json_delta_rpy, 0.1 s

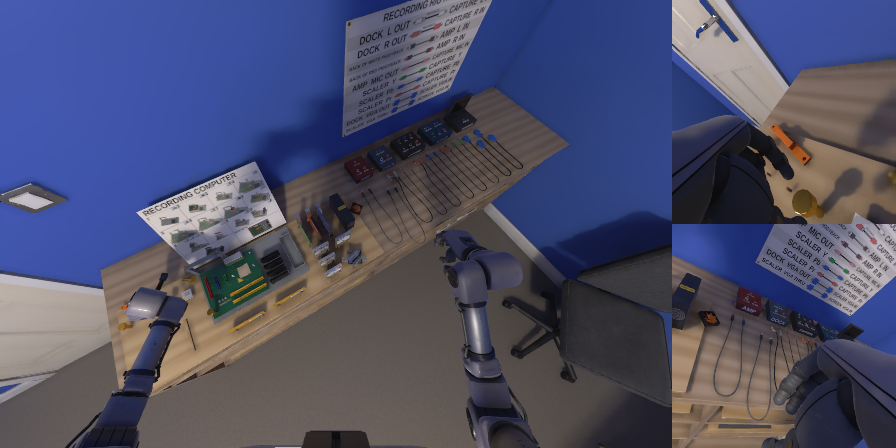R 432 -331 247, 0 0 -100, 100 2 0, 32, tips 15 23 124, 23 70 125, 5 70 126, -13 70 122, -33 70 109. L 287 625 80, 0 0 -100, 1 -100 0, 22, tips 15 -21 124, 23 -72 125, 5 -44 74, -11 -40 66, -27 -38 60. Base. Head 0 66. Camera 220 0 926, 41 0 -91, 0 -100 0

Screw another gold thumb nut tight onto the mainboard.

{"left": {"position": {"x": -0.3, "y": 0.2, "z": -6.4}, "grip": 0.23}}
